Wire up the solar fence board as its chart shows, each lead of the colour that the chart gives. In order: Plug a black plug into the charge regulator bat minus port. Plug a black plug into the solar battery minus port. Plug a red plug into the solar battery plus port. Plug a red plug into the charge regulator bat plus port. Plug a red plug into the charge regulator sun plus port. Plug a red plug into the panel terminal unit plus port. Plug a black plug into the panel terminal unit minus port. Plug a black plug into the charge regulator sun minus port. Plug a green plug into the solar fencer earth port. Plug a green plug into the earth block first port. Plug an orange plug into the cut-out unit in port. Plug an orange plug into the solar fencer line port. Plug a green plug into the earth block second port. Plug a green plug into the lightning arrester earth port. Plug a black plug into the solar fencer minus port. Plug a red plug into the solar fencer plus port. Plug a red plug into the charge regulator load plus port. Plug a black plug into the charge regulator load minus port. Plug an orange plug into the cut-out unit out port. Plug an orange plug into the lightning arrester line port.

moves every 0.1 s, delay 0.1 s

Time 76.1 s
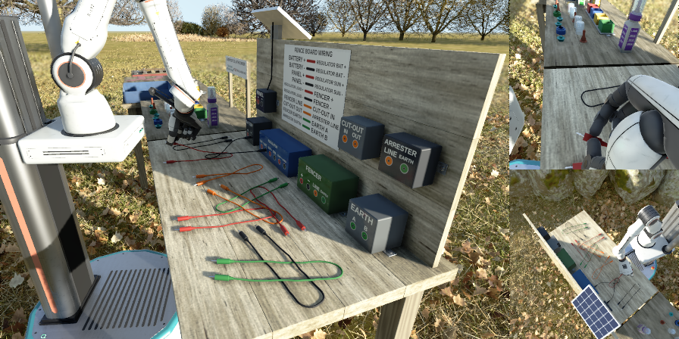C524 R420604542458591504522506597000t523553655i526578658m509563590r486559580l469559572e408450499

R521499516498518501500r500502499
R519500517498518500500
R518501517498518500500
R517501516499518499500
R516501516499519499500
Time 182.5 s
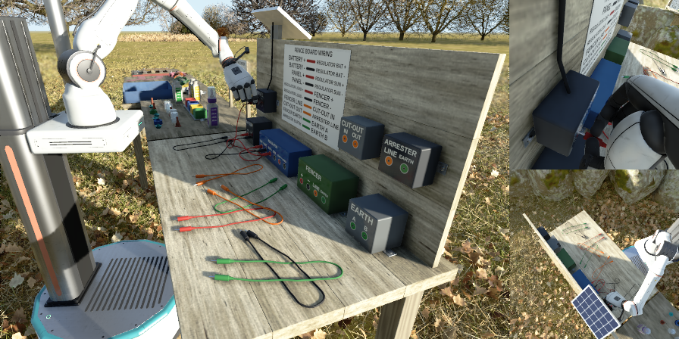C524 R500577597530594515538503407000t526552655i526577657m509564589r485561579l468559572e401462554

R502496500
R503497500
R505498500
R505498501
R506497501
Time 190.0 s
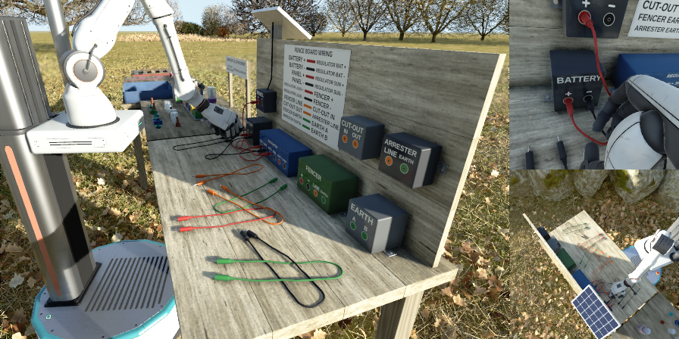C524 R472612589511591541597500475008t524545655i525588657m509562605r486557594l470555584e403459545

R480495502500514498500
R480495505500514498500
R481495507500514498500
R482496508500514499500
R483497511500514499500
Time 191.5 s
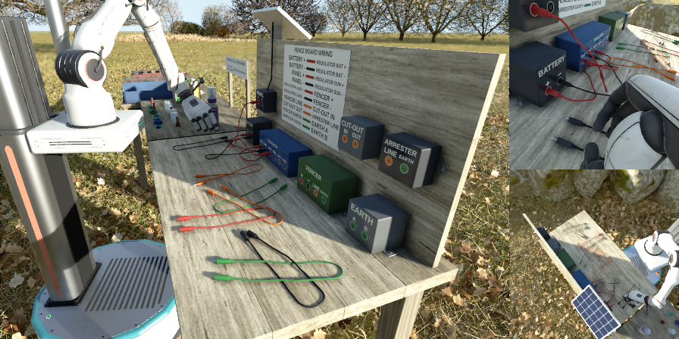C524 R454611607539590519545499411008t524545655i525588657m509562605r486557594l470555584e386469572

R501500500501501500500
hold
hold
R509504504500500500500
R519510508500501500500
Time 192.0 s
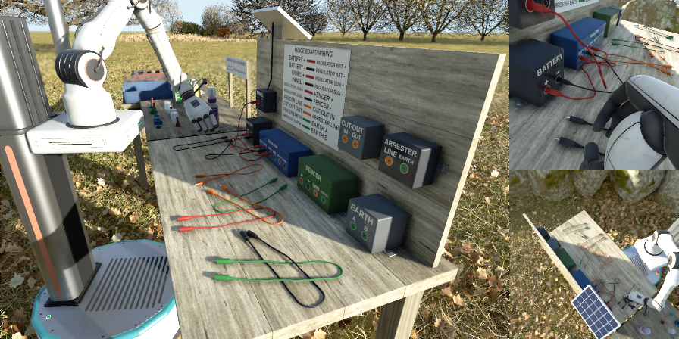C524 R455612608539590518542500409008t524545655i525588657m509562605r486557594l470555584e387470573

R523517510500502500500
R521520510500502500500
R512518506
R503514501
R499509499
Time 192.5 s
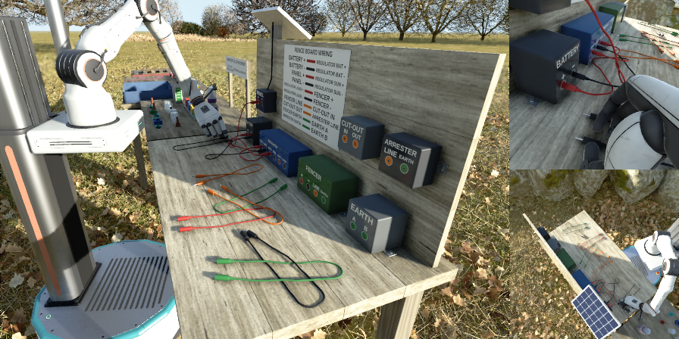C524 R465621613539591516539499408008t524545655i525588657m509562605r486557594l470555584e394481579

R499505499
hold
R500502498
hold
hold
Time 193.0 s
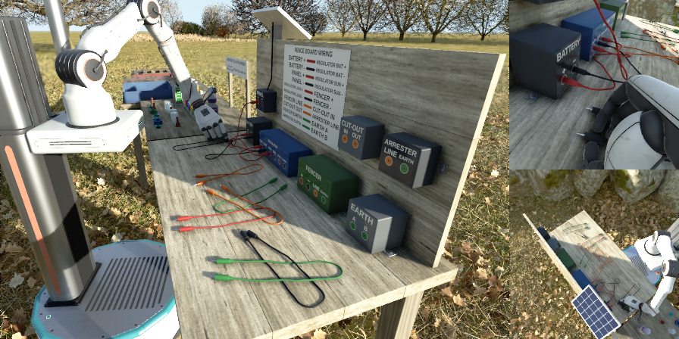C524 R465624613539591516539500408008t525546654i525587656m509562605r486557594l470555584e394482580

Ri500501500
Rt500504500i501496500
hold
Ri500496500
Rt499503500i500496500
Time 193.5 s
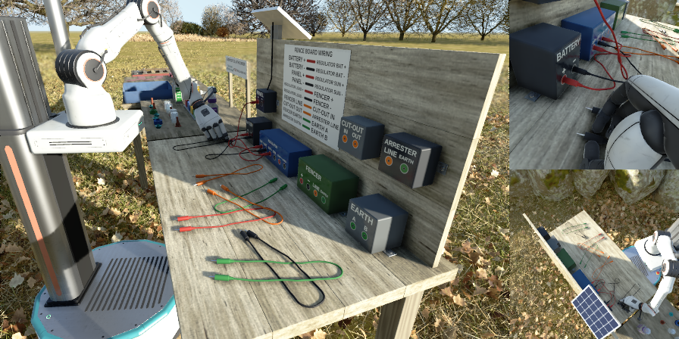C524 R465624613539591517539500408004t525548654i526585656m509562605r486557594l470555584e394482580

Ri500496500
Rt499503501i500496501
Rt499503501i500496501
Rt499499500i500501500
Rt500500499i501498499r500500499
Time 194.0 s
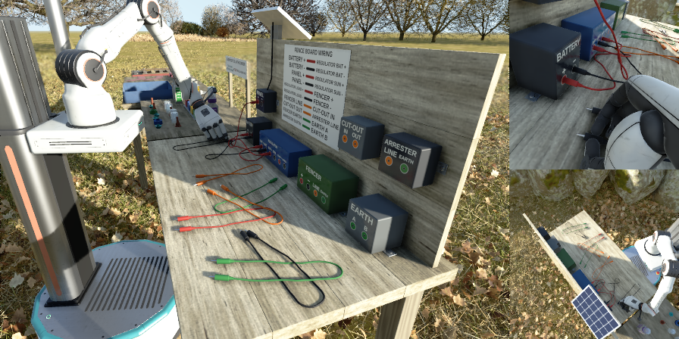C524 R465624613539591517539500408000t525551655i526580657m509562605r486557594l470555584e394482579

Rt500503498i501496497m500500496r500500496l500501497
Rt500505498i501495497l501500496
Ri500496498m500500495r500500496l501501496
Ri500496499m500500495r500500496l501501496
Rr500500496
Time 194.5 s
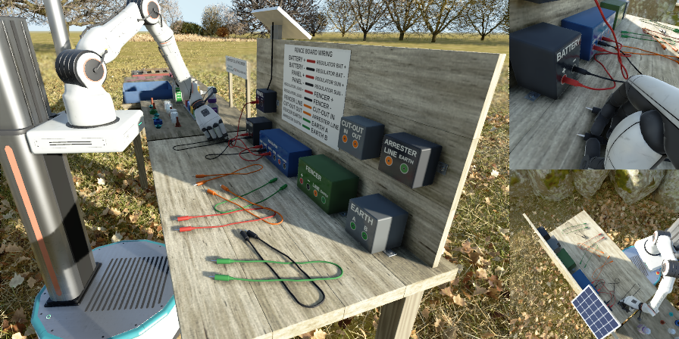C524 R465624613539591517539500408000t525551653i526579655m509562601r486557590l470556581e395483580

Rt500505499m500500496r500501496l500501497
Ri501495498m500500496r500501496l500501497
Rm500500496r500501496l500501497
R499499499t501511496i502490495m500501496r500501497
R499498499t502520491i504482490r499502498
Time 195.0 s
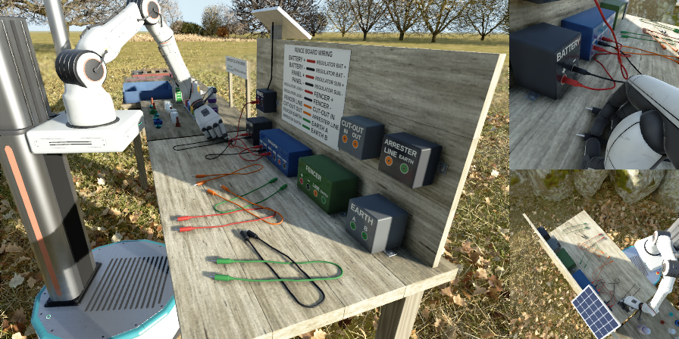C524 R465624613539591517539500408000t525551654i526578656m510562594r486558583l470558575e394482580

R500495498t502523488i504480487m500501498r499502498l500501499
R500490498t502518491i504484491m500501497r499501497l500501498
R498482498t501514493i503486493m500501496r500501496l500501497
R495473498501501500500t501511495i502489495r500502497
R491462496
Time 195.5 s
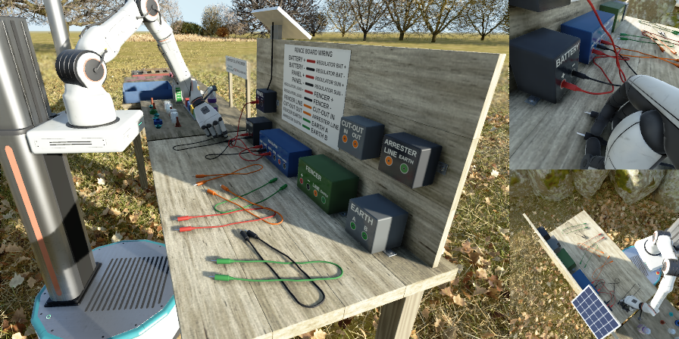C524 R464620612539591516539500408000t525553654i526578656m510564589r485560580l469559572e394479578

R488456491501502500500t501514493i502487493m500500501r500501500
R488452488502502500500t502517491i503485491l500500501
R490453484502502501500t503519490i504482490
R495454480502502501500t503521488i504480488
R502456476502502501500t503524486i505478486l501500500
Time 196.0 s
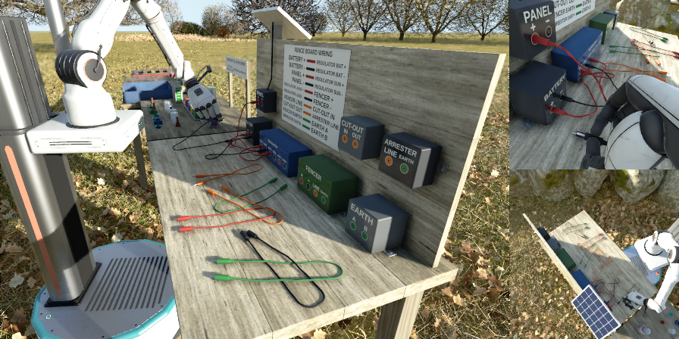C524 R459597608539590519537504407000t525553655i526578656m510564589r486561579l468560572e386462564

R510459472502503501500t503525486i505477485
R519465470502503502500
R528472469503503502500
R535480469503503502500
R540488471504503503500t502521488i504480488m500500499
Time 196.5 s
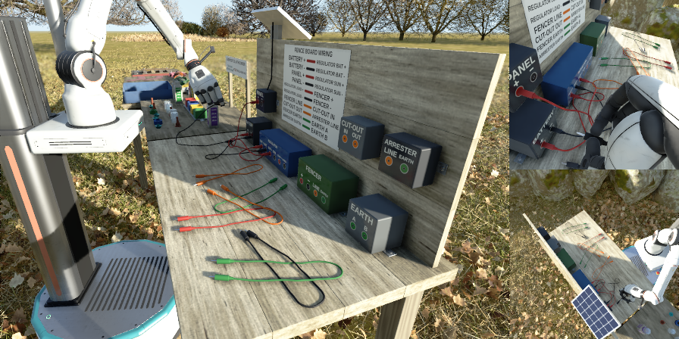C524 R466576593538590522533510406000t525553655i526578657m510564589r486561579l469560572e382449545

R544495475504503503500t502520489i504481489
R540502482504502502500t503522487i505479487
R531506490503502501500t503525486i505477485m500500501
R519506496
hold
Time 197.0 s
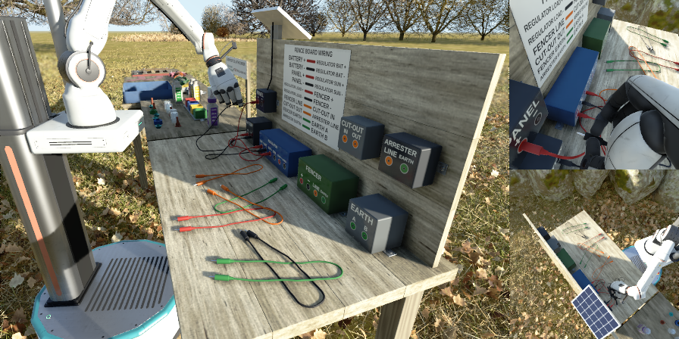C524 R487575582533590528528519406000t525553655i526578657m510564588r486561579l469560572e390450540

R500500500500500499500
Rt503523486i505478486
R499499499t502519489i504482489m500500498r499501499l500500499
Rt502515492i503486492m500501497r499502498l500501498
R502499500500499501500t501511494i502489494m500501498l500501499
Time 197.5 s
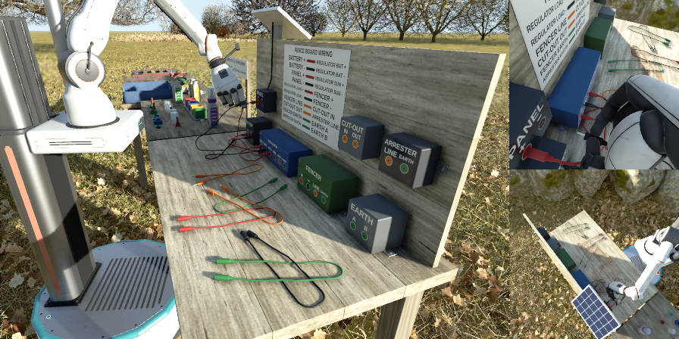C524 R489576582534590528528519406000t525553655i526578657m510564588r486561579l469560572e391451541

R508499502499498503500m499500500r500501500l501500500
R513499503499497504500m500499502r500499501l501499501
R515499504499496504500
R516499504499496503500
R517499505499498502500
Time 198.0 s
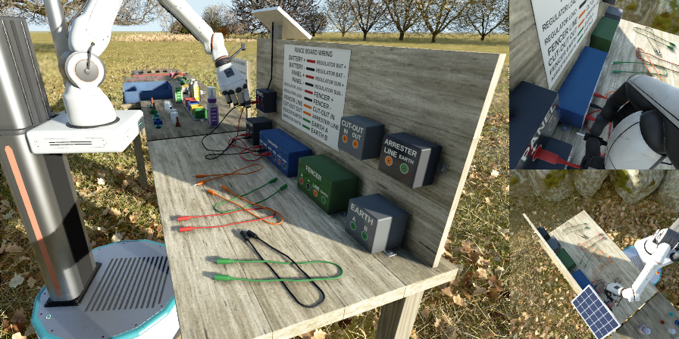C524 R493576584528592528531519407000t525553655i526578657m509564588r486562578l468560571e395453542

R516499505
R513498504t501513494r500500501l501500501
R509499503t501513493
R506498502t501512494
R505499501
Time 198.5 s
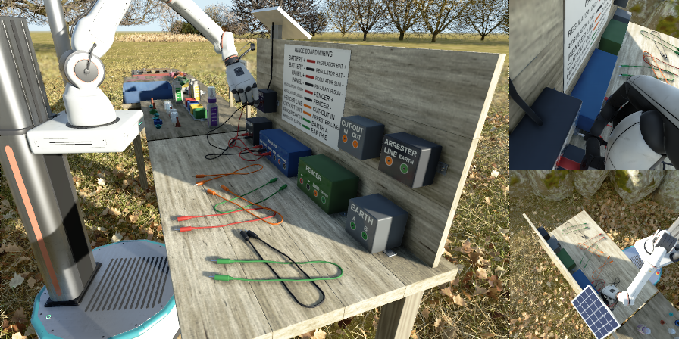C524 R501576587525593527532519407000t525553655i526578657m510564588r486561579l469560572e400457545

R504499500
R502499500
R501498500
Rt502513493
Rt502516492i503486492
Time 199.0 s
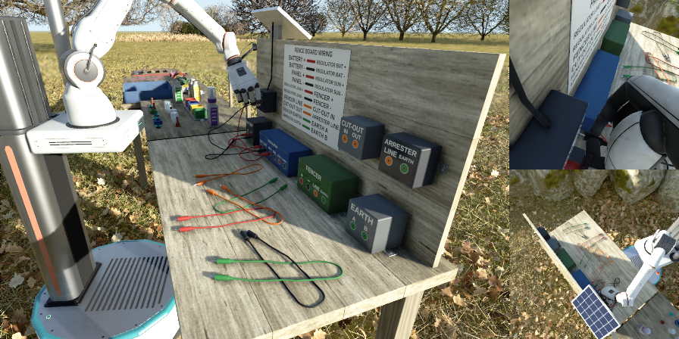C524 R503576587525593527532519407000t525553655i526578657m510564588r486561580l469560572e402458545

Rt503518490i504484490
Rt503522488i504480488m500500501
Rt504524486i505478486
R500498500500501499500t504525485i505477485
R501498500
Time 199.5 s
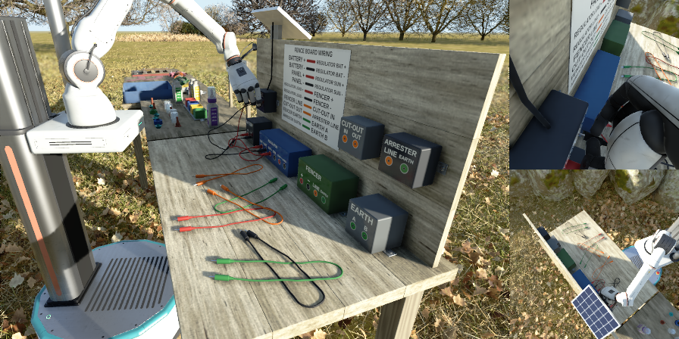C524 R504576587526593527532519407000t525553655i526578657m510564589r486561580l469560572e402458545

R503499500
R505498501
R507498502
R507498502
R507498502501500500500
